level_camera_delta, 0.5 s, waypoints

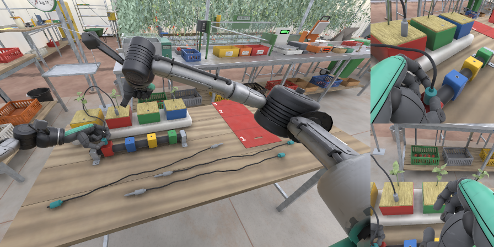R -182 241 405, -49 87 7, 12 -1 99, 18, tips 17 24 106, 17 70 108, 6 44 74, -10 40 66, -21 39 59. L -300 420 378, 74 66 -11, -24 11 -97, 4, tips 21 -34 105, 18 -60 108, 6 -45 63, -11 -43 55, -22 -42 51. Base. Head -16 35. Camera 1351, 1 64 77, 100 -2 0

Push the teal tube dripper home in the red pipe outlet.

R500499500500500501501t500500500i499501500m500500500r500501499l500500500 L496484502505498538509t499508500i499493500m500501502r500500500l500501501 B500500500
